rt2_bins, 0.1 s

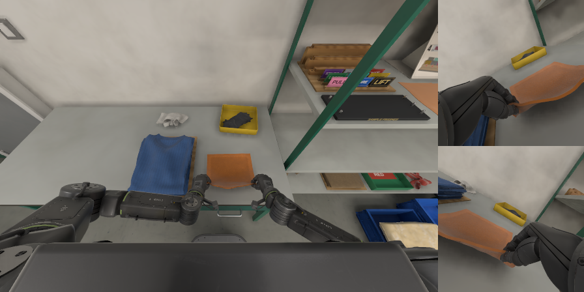R 375 -159 219, 29 25 -92, 96 -8 28, 0, tips 16 29 106, 18 43 106, 5 40 105, -10 38 102, -23 40 92. L 374 47 219, 28 -25 -93, -96 -7 -28, 0, tips 12 -34 105, 19 -44 106, 3 -40 106, -10 -38 102, -24 -40 91. Base. Head 0 54. Camera 125 -1 862, 58 0 -81, 0 -100 0

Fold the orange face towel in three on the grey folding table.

0 120 128 125 128 134 129 254 128 128 128 128 128 128 128 128 128 128 128 128 128 128 128 120 128 125 128 134 127 255 128 128 128 128 128 128 128 128 128 128 128 128 128 128 128 128 128 128 128 128
